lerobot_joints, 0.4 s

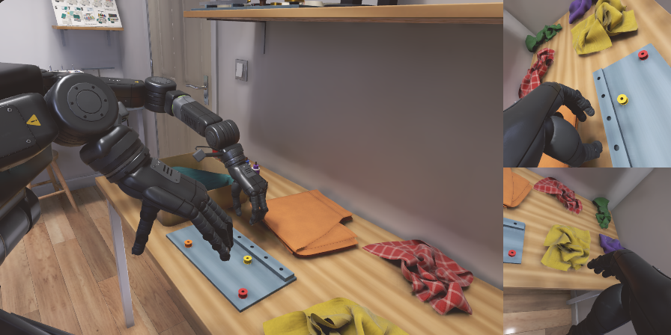R joints 119 80 -101 126 75 -73 48, 422 -327 270, 0 0 -100, 100 0 0, 96, tips 15 -12 123, 21 106 124, 4 106 125, -13 107 122, -28 104 102. L joints 87 28 -98 84 78 -42 13, 564 38 97, -1 0 -100, -68 73 0, 37, tips 14 -21 125, 24 -73 126, 6 -73 126, -10 -40 66, -21 -39 60. Torso joints 270. Base. Camera 456 -741 559, 14 91 -38, 99 -14 3
{"right_j1.pos": 118.7, "right_j2.pos": 80.4, "right_j3.pos": -101.0, "right_j4.pos": 126.1, "right_j5.pos": 74.7, "right_j6.pos": -73.3, "right_j7.pos": 48.2, "right_grip.pos": 100, "right_thumb_x.pos": 15.0, "right_thumb_y.pos": -12.0, "right_thumb_z.pos": 123.1, "right_index_x.pos": 21.1, "right_index_y.pos": 105.6, "right_index_z.pos": 124.2, "right_middle_x.pos": 3.9, "right_middle_y.pos": 106.3, "right_middle_z.pos": 125.3, "right_ring_x.pos": -12.5, "right_ring_y.pos": 106.7, "right_ring_z.pos": 121.6, "right_little_x.pos": -28.2, "right_little_y.pos": 104.4, "right_little_z.pos": 102.2, "left_j1.pos": 87.3, "left_j2.pos": 28.3, "left_j3.pos": -97.8, "left_j4.pos": 83.7, "left_j5.pos": 78.0, "left_j6.pos": -42.5, "left_j7.pos": 13.1, "left_grip.pos": 38, "left_thumb_x.pos": 14.5, "left_thumb_y.pos": -20.8, "left_thumb_z.pos": 124.7, "left_index_x.pos": 24.0, "left_index_y.pos": -72.9, "left_index_z.pos": 125.9, "left_middle_x.pos": 6.3, "left_middle_y.pos": -72.6, "left_middle_z.pos": 125.6, "left_ring_x.pos": -10.0, "left_ring_y.pos": -40.2, "left_ring_z.pos": 65.8, "left_little_x.pos": -21.2, "left_little_y.pos": -39.1, "left_little_z.pos": 59.7, "t1.pos": 269.7, "forward.pos": 0.0, "left.pos": 0.0, "turn_left.pos": 0.0}

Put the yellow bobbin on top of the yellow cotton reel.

{"right_j1.pos": 118.7, "right_j2.pos": 80.3, "right_j3.pos": -101.0, "right_j4.pos": 126.2, "right_j5.pos": 74.7, "right_j6.pos": -73.4, "right_j7.pos": 48.3, "right_grip.pos": 100, "right_thumb_x.pos": 14.9, "right_thumb_y.pos": -12.0, "right_thumb_z.pos": 123.1, "right_index_x.pos": 21.1, "right_index_y.pos": 105.6, "right_index_z.pos": 124.2, "right_middle_x.pos": 3.9, "right_middle_y.pos": 106.3, "right_middle_z.pos": 125.3, "right_ring_x.pos": -12.6, "right_ring_y.pos": 106.7, "right_ring_z.pos": 121.6, "right_little_x.pos": -28.2, "right_little_y.pos": 104.3, "right_little_z.pos": 102.2, "left_j1.pos": 83.3, "left_j2.pos": 16.8, "left_j3.pos": -98.3, "left_j4.pos": 74.6, "left_j5.pos": 77.4, "left_j6.pos": -40.0, "left_j7.pos": 10.0, "left_grip.pos": 38, "left_thumb_x.pos": 14.6, "left_thumb_y.pos": -21.7, "left_thumb_z.pos": 124.7, "left_index_x.pos": 24.2, "left_index_y.pos": -73.0, "left_index_z.pos": 125.9, "left_middle_x.pos": 6.2, "left_middle_y.pos": -72.8, "left_middle_z.pos": 125.6, "left_ring_x.pos": -10.1, "left_ring_y.pos": -40.4, "left_ring_z.pos": 65.6, "left_little_x.pos": -20.9, "left_little_y.pos": -38.9, "left_little_z.pos": 59.8, "t1.pos": 269.6, "forward.pos": -0.1, "left.pos": 0.0, "turn_left.pos": 0.0}
